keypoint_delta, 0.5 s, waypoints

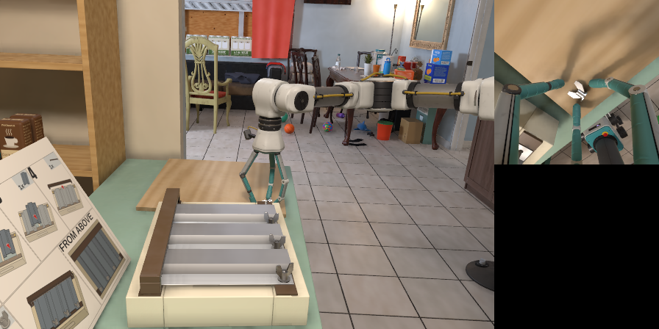R 68 456 1046, 0 100 0, 97 0 23, 50, tips 0 -31 199, 27 16 199, -27 16 199. Base. Camera 483, 1 32 95, 100 -4 0

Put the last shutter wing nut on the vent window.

R500455500495500499504500501t500501500i500500500m500500500 B500500500
